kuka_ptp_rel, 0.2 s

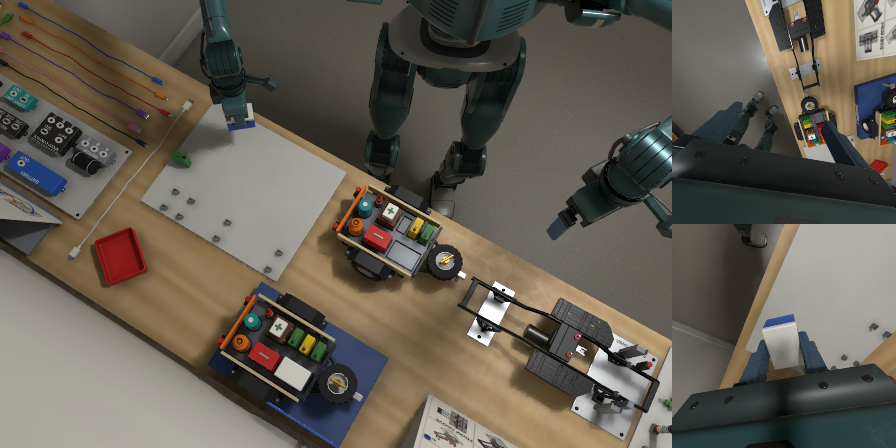R joints 77 107 -97 124 82 -73 -89, 258 -462 989, 0 -1 -100, 95 30 0, 40. L joints 122 31 -105 75 -65 99 -103, 516 187 1269, 0 0 -100, 57 -82 0, 110. Torso joints 502. Base. Camera 880 -163 2172, -32 -4 -95, -13 99 0

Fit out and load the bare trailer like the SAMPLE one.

R: PTP_REL {A1 0.68, A2 -7.35, A3 3.62, A4 2.19, A5 0.88, A6 -4.56, A7 14.03}
R: GRIP(30.0)
L: PTP_REL {A1 0.04, A2 0.04, A3 0.01, A4 0.10, A5 0.01, A6 0.00, A7 0.05}
